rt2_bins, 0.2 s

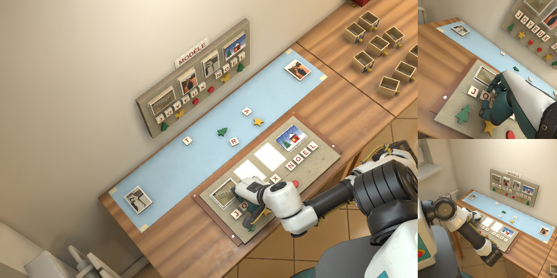R 250 -373 32, 9 5 -99, 49 -87 0, 11, tips 18 29 107, 18 63 108, 6 45 63, -10 42 56, -22 42 51. Base. Camera 342 76 1298, -2 -48 -88, -98 20 -8

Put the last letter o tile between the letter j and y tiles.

0 129 129 128 128 128 128 255 127 128 128 128 128 128 128 128 128 128 128 128 128 128 128 128 128 128
